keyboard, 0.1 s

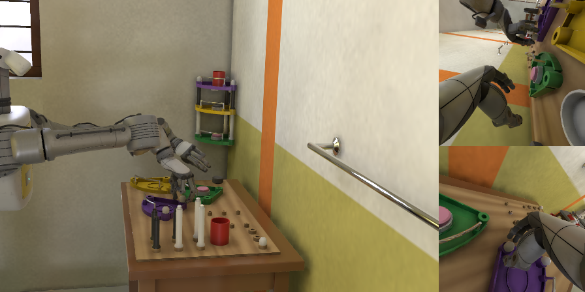R -112 614 1881, 1 100 -1, 83 -1 -55, 40, tips 14 22 134, 26 78 136, 7 78 135, -11 43 71. L -41 573 2134, 80 58 -16, -13 43 89, 64, tips 12 -11 134, 26 -91 136, 7 -90 136, -11 -43 72. Base. Camera 663, 1 22 98, 100 -3 0

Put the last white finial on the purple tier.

R> d3 r13 s3 x1
